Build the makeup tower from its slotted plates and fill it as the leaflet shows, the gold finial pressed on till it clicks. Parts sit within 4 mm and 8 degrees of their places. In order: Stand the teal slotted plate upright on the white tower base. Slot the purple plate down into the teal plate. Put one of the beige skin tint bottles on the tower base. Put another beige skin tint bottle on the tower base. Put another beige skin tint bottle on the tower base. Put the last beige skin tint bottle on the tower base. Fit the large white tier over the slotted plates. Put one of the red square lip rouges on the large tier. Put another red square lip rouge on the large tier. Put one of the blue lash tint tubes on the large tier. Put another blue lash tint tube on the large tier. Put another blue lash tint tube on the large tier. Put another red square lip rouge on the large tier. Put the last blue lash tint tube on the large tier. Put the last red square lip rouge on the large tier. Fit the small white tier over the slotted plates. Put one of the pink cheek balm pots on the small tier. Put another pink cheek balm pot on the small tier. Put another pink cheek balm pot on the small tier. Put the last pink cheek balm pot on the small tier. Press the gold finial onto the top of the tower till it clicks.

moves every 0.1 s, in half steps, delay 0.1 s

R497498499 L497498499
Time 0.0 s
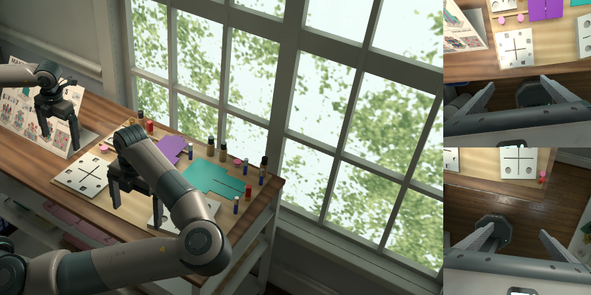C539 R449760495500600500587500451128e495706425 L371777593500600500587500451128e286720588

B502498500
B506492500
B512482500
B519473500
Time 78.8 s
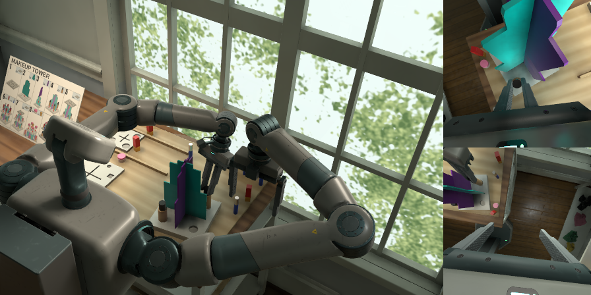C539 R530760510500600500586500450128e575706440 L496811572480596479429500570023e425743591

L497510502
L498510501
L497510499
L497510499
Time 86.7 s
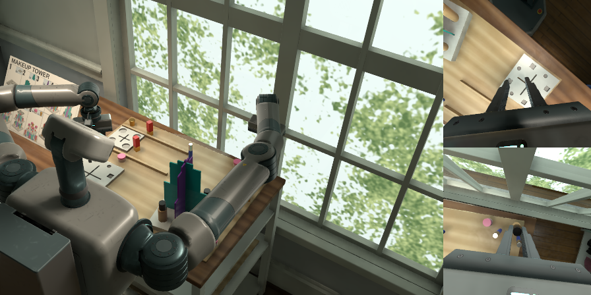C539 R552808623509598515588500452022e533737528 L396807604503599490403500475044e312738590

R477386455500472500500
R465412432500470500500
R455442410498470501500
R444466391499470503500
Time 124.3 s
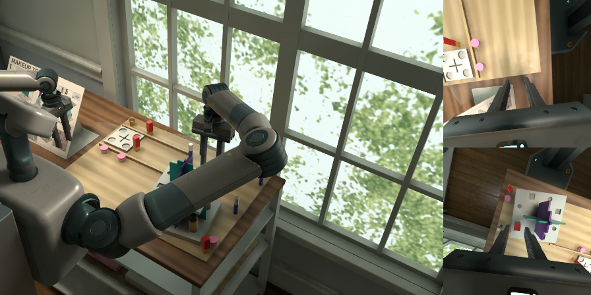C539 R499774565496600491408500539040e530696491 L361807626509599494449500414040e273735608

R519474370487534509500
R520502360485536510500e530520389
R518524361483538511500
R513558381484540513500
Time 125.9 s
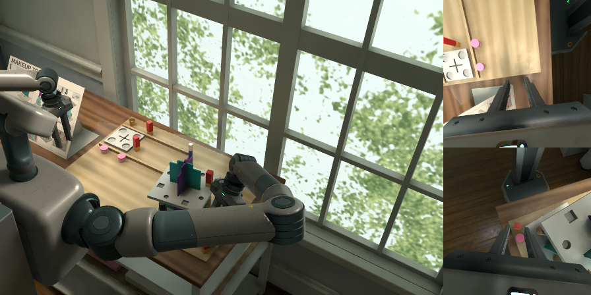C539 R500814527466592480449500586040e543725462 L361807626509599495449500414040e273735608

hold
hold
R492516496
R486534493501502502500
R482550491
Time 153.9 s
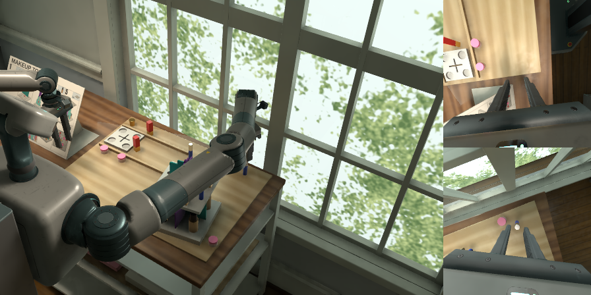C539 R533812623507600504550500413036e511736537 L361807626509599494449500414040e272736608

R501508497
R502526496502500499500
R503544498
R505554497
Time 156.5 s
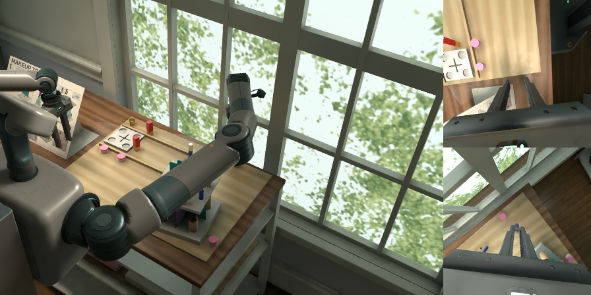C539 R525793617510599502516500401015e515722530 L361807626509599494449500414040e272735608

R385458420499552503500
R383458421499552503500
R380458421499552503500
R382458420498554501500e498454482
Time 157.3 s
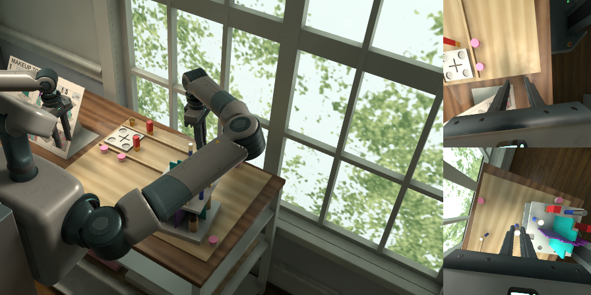C539 R489779594509600497460501408015e520706519 L361807626509599494449500414040e273736608

R385462425499550503500
R401482434499544503500
R420504448498534501500
R448526465498522501500
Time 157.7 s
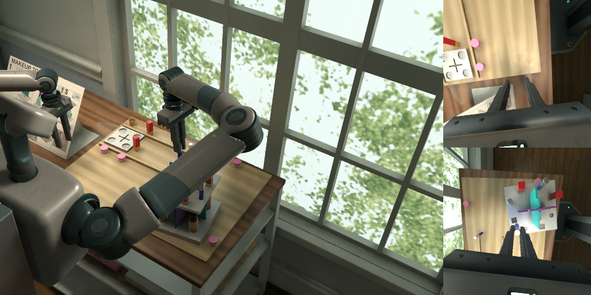C539 R471774583508600495437501423015e517699518 L361807626509599494449500414040e273736608

R473538482
R490538492
R498530497499502503500
R499518496
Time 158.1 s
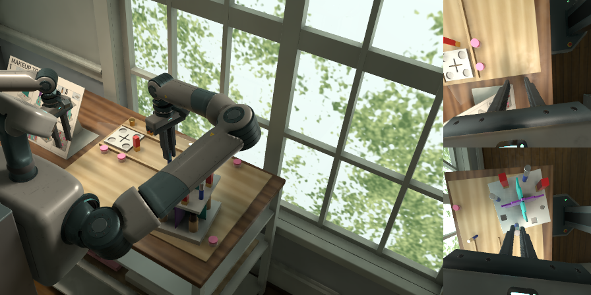C539 R464778579507600494430500429015e516700520 L361807626509599494449500414040e273736608

hold
hold
R501500497
hold
hold
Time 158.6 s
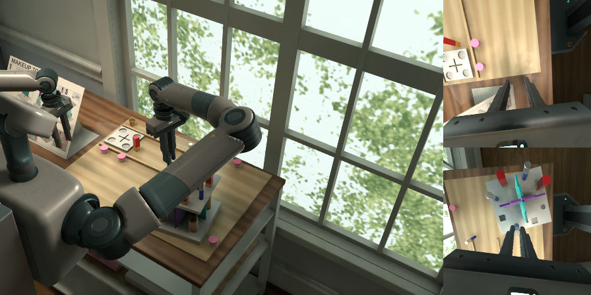C539 R464781578506600493429500429015e517701520 L361807626509599494449500414040e273736608

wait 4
R499500498
R500504500
R498508501
R500510500
R499510498
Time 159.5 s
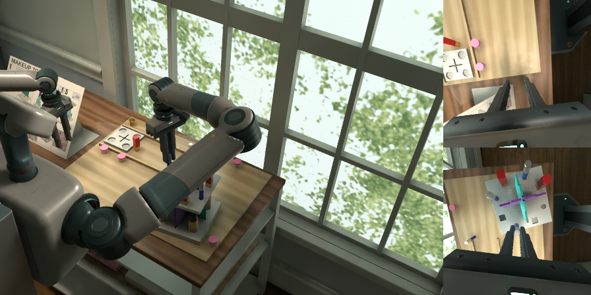C539 R464782579506600493429500429015e516702521 L361807626509599494449500414040e273736608

R501508497e498500504
R501508497
R501508497
R501506497
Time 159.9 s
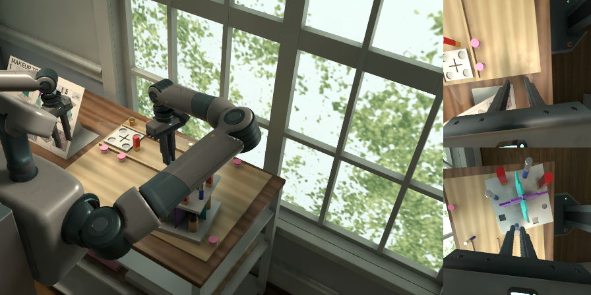C539 R464783579506600493429500429015e516702521 L361807626509599494449500414040e273735608

hold
hold
hold
R501500497502500499521
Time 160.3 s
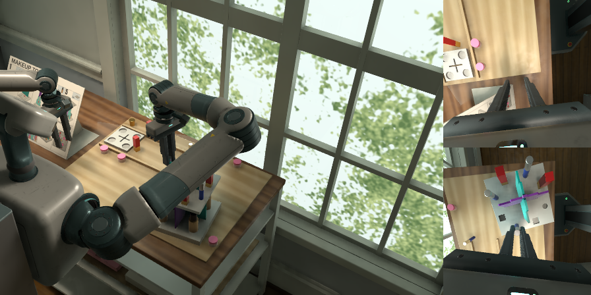C539 R464784579506600493429500429015e516702521 L361807626509599494449500414040e273735608

hold
hold
R501498497500500500500
R501494497 L501494497
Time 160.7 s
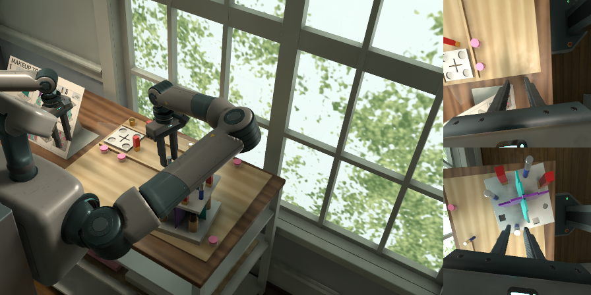C539 R464785579507600494429500429036e516702521 L361807626509599494449500414040e273735608

R499476498 L503476501500492500500
R497454499 L509456503500484500500
R496428501500502500500 L524440515501472502500
R497410499500506500500 L545436528501462502500
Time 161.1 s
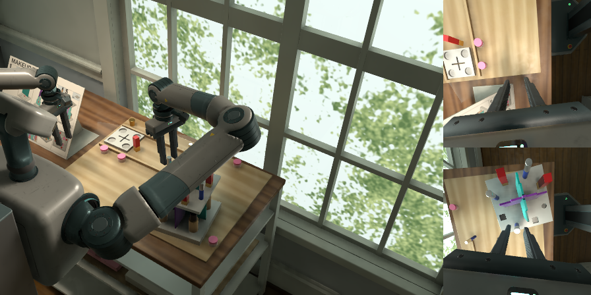C539 R464781579506600494429500429036e516701521 L361803627509599495454500411040e273735608

R507398493500518500500 L569446546501456502500e570470540
R522396483500530500500 L589458561500452500500e592472549
R550414460500540500500 L604476570500452500500e606476552
R578438436500546500500 L613486576500452500500
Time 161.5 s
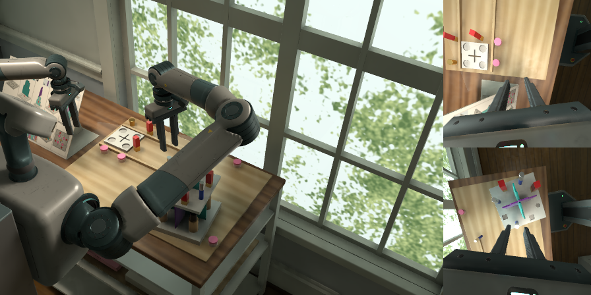C539 R465765578506600493422500437036e515694518 L372795635509600497476499403040e281730613

R600466419500546500500e554490397 L617494579503452501500
R612484412500546500500e560500388 L618496580503452501500
R614494408500546500500 L618498580503454501500
R612496409499544498500 L616498581502454499500
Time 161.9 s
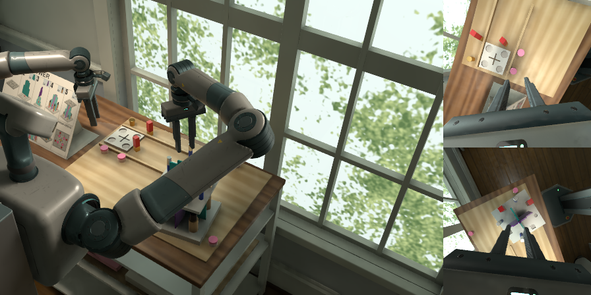C539 R480759567504600492409500458036e522690502 L390794647509600499502499400040e300728621

R612498409499544498500 L616500581502454499500
R612498409497544499500 L617498583502454499500e647498520
R614498408497544499500 L617500583503454501500e651498511
R614498408497544499500 L616500581503452501500e658500503
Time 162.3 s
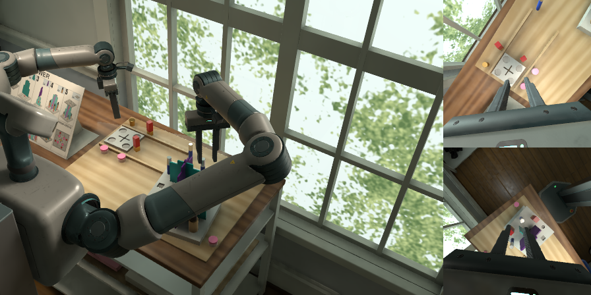C539 R498759553502600491402500482036e531694483 L409794661509600501527499404040e321728626

R615498409499544498500 L613506581503452501500e664508495
R613498411500544500500 L606514576503452501500
R611500410499544498500 L589536566503452501500
R611500410499544498500e513540403 L570558552503452501500
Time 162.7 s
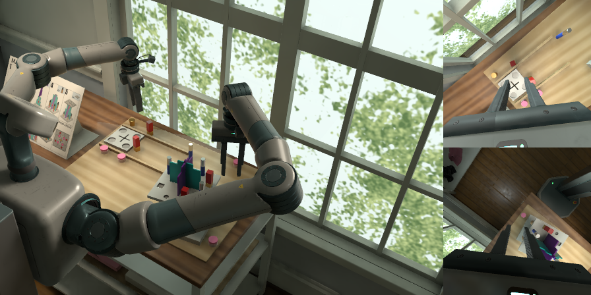C539 R517759539499600491400500506036e537699465 L427796673507600503551499414040e346728626

R607508412499544498500e509540412 L544580533503460501500
R603518417499546498500e506542419 L520590520503470498500
R586534431499546498500 L504584509503482498500
R566548444499542498500 L499568506
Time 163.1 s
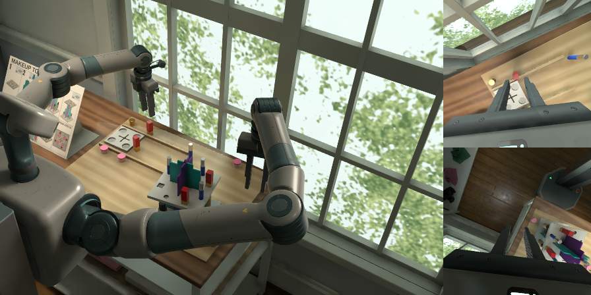C539 R535761525497600491405500530036e539706449 L435807679506600505568500427040e362734623

R542556462499536498500 L497544502
R523556477499528498500
R509540489 L499506498500500500500
hold
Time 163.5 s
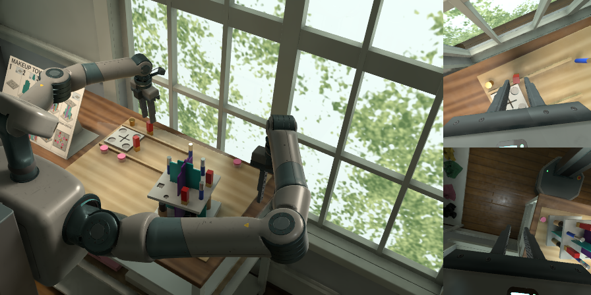C539 R542770519495599491413500548036e539713441 L435815679506600506570500428040e363740623

hold
L496498498
R497498499
hold
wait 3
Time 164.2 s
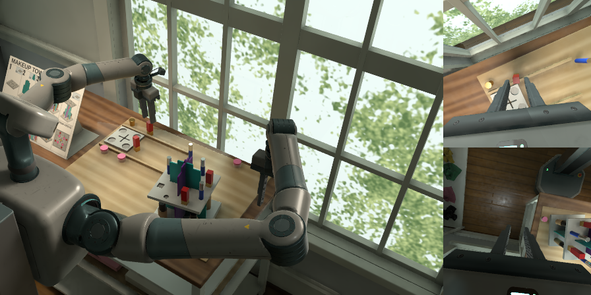C539 R542772519496600491413501550036e540715440 L435815679506600506570500428040e363740623

R495496503 L494498499
L493498500
hold
hold
hold
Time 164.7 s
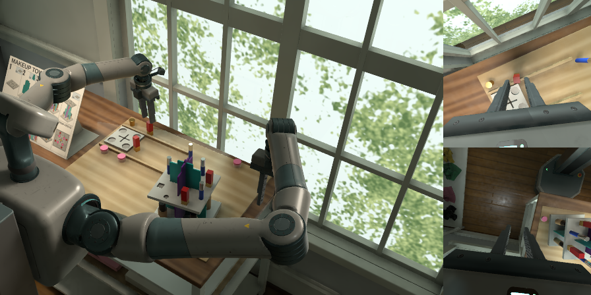C539 R542772520496600491413501550036e540714441 L434815680506600506570500428040e363740623

hold
L497508499500504500500
L496520501500508500500
L497534502
L499542503
L501542502
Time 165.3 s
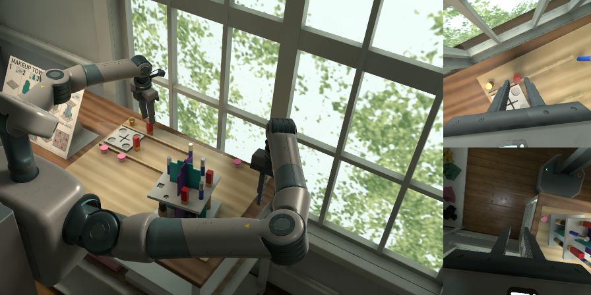C539 R542772519496600491413501550036e540714441 L434817680506600506568500426040e363741623

L500536500
L499522498
hold
hold
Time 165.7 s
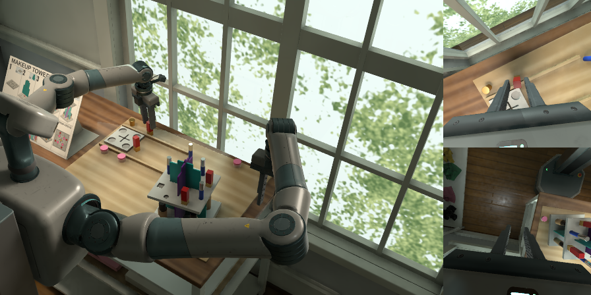C539 R542772520496600491413501550036e540714441 L435824680506600506567500426040e365745622

hold
hold
L497498499500500500472
hold
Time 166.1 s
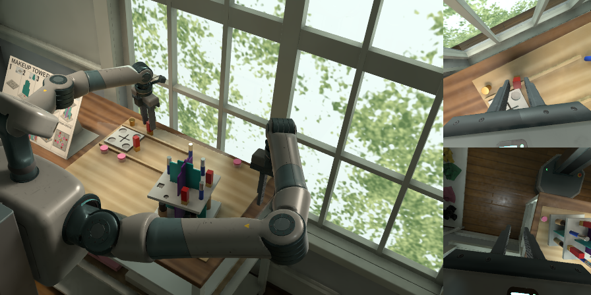C539 R542772520496600491413501550036e540714441 L435824680506600506567500426038e365746622

hold
hold
L498486497
L500464493502502499500e498476501
L506440477502508499500
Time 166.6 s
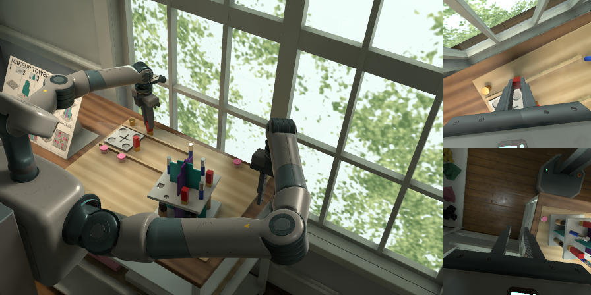C539 R542772520496600491413501550036e540714441 L435824680506600506567500426019e365745622

L519424449500516500500
L532422419500526500500
L544428392498536501500
R497498499 L549434379500540500500e494458502
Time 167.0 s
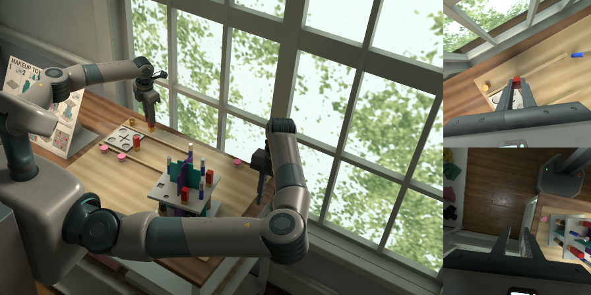C539 R542772519496600491413501550036e540714441 L437814674507600506562500422019e362739623

L554440371497544499500e505458497
L554440368497544499500e513460494
L556440367497544499500
L556440367498544501500
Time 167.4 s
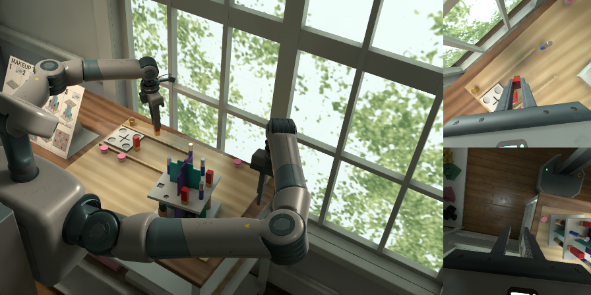C539 R542772520496600491413501550036e540714441 L446804655508600505543501410019e360731623

L557440369500544500500
L554442368498544501500
L554442368497542499500e553468479
L554440368497542499500e556466475
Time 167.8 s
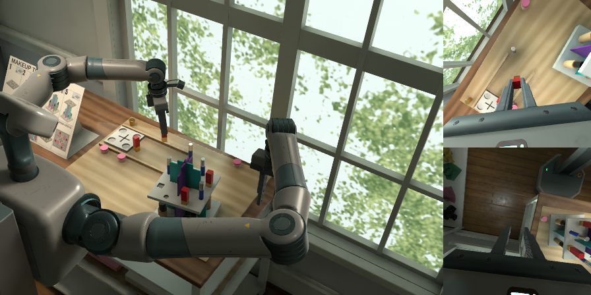C539 R542772520496600491413501550036e540714441 L455795635509600503520501402019e365726622

L555440370499542498500e561464472
L555440370500544500500
L555442370500544500500
L555442370500544500500
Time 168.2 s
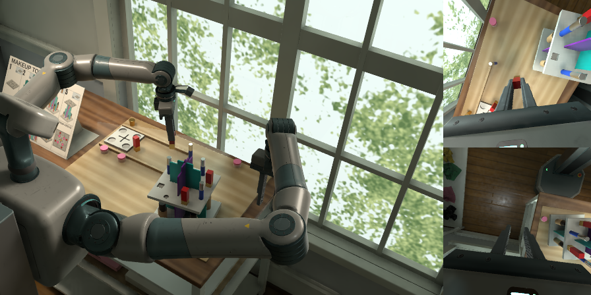C539 R542772520496600491413501550036e540714441 L465786614509600500497500400019e373720618

L554442371500542500500
L549456381500540500500e569476456
L539480400499532498500e558488464
L528506426499524498500
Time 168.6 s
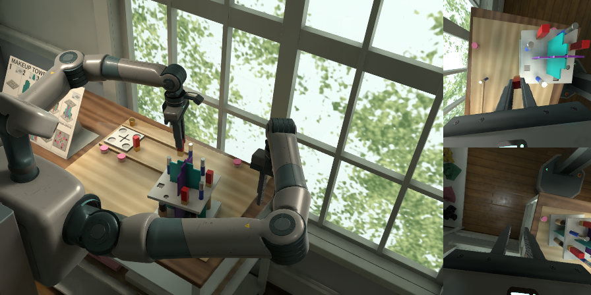C539 R542772520496600491413501550036e540714441 L474778594508600498473501404019e384716611

L514528460
L505536482
L499532496
L498522497
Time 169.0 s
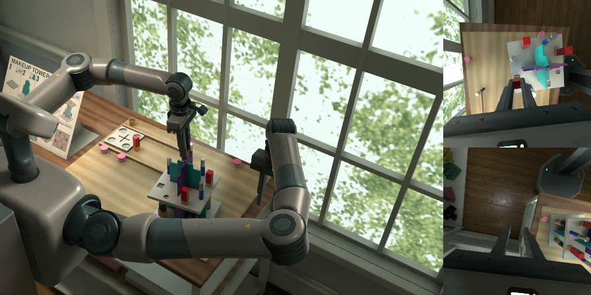C539 R542772520496600491413501550036e540714441 L478780585508600497463500407019e389717609

L496512498
hold
hold
hold
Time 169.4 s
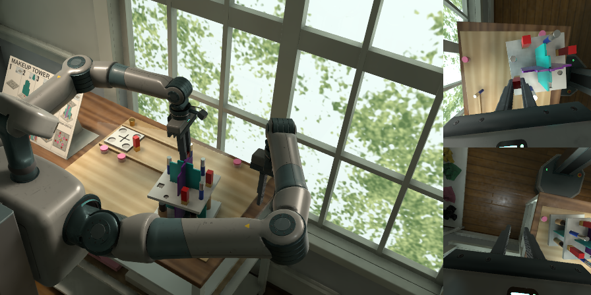C539 R542772520496600491413501550036e540714441 L478783584509600497463500407019e389718609

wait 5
L497500499
L493504500
L493508500
L493508500
